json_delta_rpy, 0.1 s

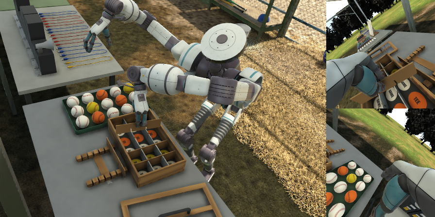R 533 -594 342, 1 0 -100, 99 -15 0, 119, tips 21 -14 152, 30 130 154, 6 130 155. L 694 -92 175, 5 10 -99, -49 -87 -11, 0, tips 21 -47 153, 33 -66 155, 8 -67 154. Base. Camera 1471 595 1170, -62 -44 -65, -65 75 11

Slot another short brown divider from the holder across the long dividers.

{"left": {"position": {"x": -5.2, "y": -0.1, "z": -3.4}, "rotation": {"roll": 0.1, "pitch": -0.1, "yaw": 2.1}}}
